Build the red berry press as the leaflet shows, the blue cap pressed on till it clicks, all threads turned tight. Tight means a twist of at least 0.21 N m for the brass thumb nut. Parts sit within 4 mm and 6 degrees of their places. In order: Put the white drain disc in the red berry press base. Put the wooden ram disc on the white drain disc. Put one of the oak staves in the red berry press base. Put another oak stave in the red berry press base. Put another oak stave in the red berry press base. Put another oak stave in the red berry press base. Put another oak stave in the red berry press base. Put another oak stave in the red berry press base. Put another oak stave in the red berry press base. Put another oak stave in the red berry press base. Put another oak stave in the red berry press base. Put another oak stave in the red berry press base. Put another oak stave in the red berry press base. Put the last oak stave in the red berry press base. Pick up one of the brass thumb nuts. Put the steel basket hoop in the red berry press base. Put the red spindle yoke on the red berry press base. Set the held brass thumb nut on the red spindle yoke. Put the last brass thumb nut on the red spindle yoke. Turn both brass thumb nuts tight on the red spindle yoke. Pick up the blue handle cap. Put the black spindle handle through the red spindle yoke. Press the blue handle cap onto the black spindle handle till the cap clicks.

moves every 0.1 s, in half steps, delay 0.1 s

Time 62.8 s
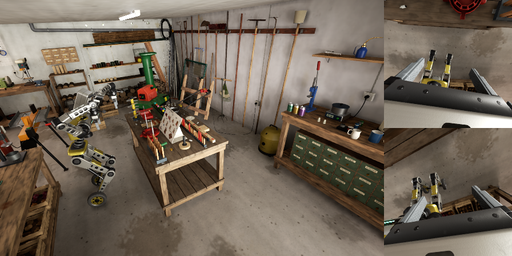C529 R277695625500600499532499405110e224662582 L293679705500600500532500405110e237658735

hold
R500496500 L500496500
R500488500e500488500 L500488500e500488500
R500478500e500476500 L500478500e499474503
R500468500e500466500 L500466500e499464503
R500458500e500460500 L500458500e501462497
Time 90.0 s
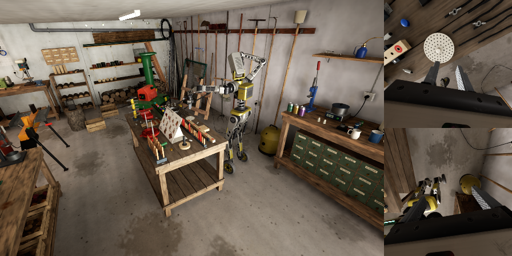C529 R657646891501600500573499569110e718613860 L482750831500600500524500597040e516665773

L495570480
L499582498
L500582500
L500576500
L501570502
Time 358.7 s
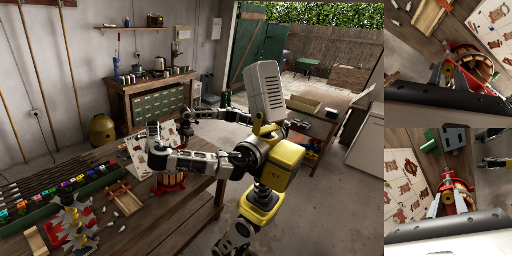C530 R498683515500600500569500427028e568634531 L457683472500600500528500596027e475622402

R500500502500500500510
hold
R500500502
hold
R500500500500494500500
R500500500500458500500
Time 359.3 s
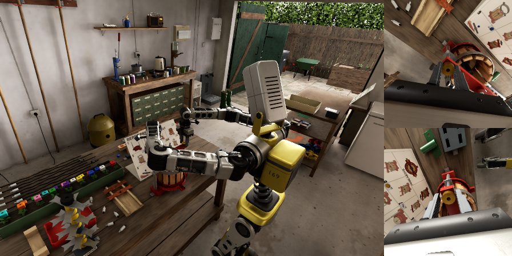C530 R498683516500600500569500427038e568634531 L457683472500600500529500596027e475622402

R500500500500418500500
R500500500500396500500
R500500500500400500500
R500500500500436500500e502490502
hold
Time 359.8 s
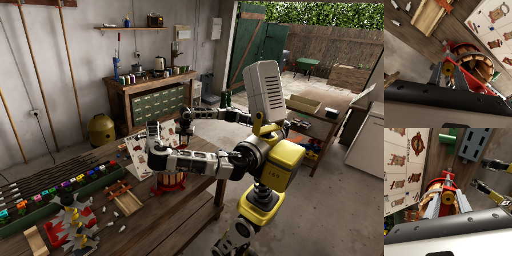C530 R498684516500600500600500492038e568634531 L457683472500600500529500596027e475622402

hold
R500500498500500500500
R500500500500500500462
hold
R502500500
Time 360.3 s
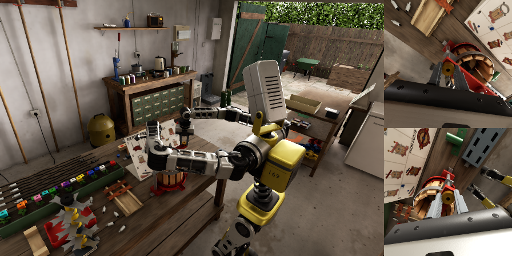C530 R498683516500600500600500497029e568633531 L457683472500600500529500596027e475622402

hold
R502500500500504500500
R502500500500528500500
R502500500500548500500
R500500500500538500500
hold
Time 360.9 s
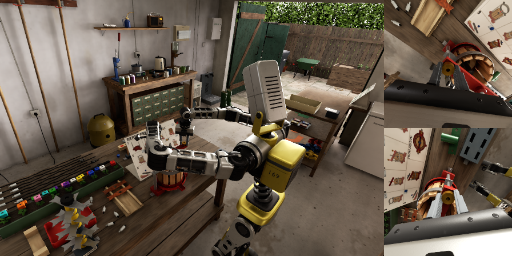C530 R498683516500600500597500476028e568634531 L457683472500600500529500596027e475622402

hold
hold
R500500500500528500500
R500500500500550500500
R500500500500538500500
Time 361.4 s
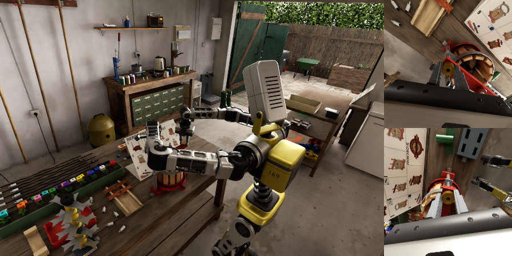C530 R498683516500600500592500460028e568634531 L457683472500600500529500596027e475622402

R500500500500514500500
hold
hold
R500500500500528500500
R500500500500550500500
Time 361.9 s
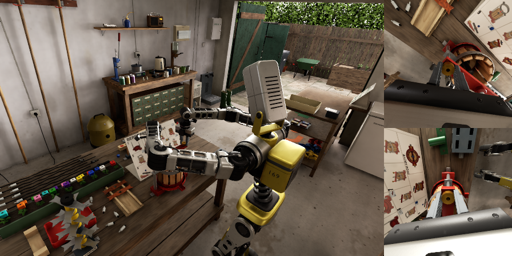C530 R498683516500600500587500450028e568634531 L457683472500600500529500596027e475622402

R500500500500538500500
R500500500500514500500
hold
hold
R500500500500526500500
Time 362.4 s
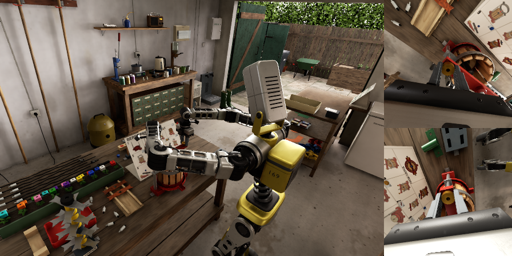C530 R498683516500600500572500431028e568635531 L457683472500600500529500596027e475622402

R500500500500548500500e498494500
R498500502500536500500
hold
R498500502
hold
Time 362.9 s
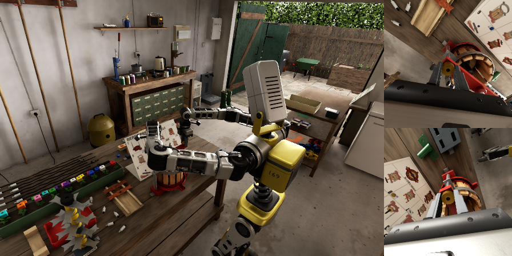C530 R498683515500600500554500416028e568634531 L457683472500600500529500596027e475622402

R498500502500500500510
hold
hold
hold
R500500500500492500500
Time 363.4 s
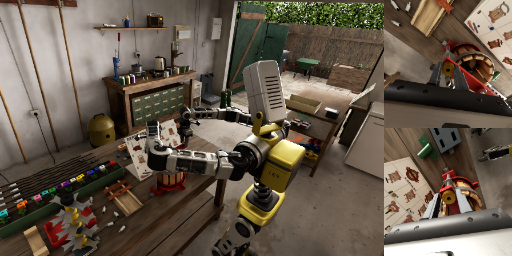C530 R498683516500600500554500416038e568634531 L457683472500600500529500596027e475622402

R500500500500456500500
R500500500500418500500
R500500500500398500500
R500500500500400500500
R500500500500436500500
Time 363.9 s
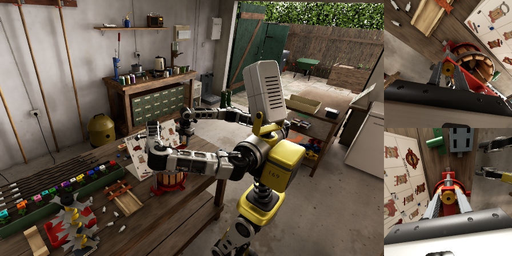C530 R498683516500600500592500461038e568634531 L457683472500600500529500596027e475622402

hold
hold
hold
R500500500500500500462
hold
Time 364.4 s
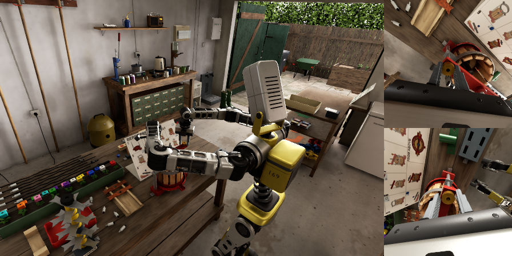C530 R498683516500600500598500479038e568634531 L457683472500600500530500596027e475622402

hold
hold
R500500500500514500500
R500500500500540500500e498492500
R500500500500546500500
